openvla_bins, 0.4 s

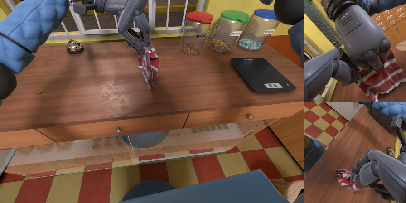R -26 -163 376, 39 54 75, -92 24 31, 0, tips 15 34 124, 24 49 124, 6 50 125, -13 49 122. L -37 -229 428, 39 54 75, -90 41 18, 0, tips 17 -35 124, 24 -51 125, 6 -48 124, -13 -48 121. Camera 1269, 0 -62 -78

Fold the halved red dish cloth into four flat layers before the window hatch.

84 135 146 128 129 126 0 128 128 128 128 128 128 128 128 128 128 128 128 83 135 147 128 129 126 0 128 128 128 128 128 128 128 128 128 128 128 128
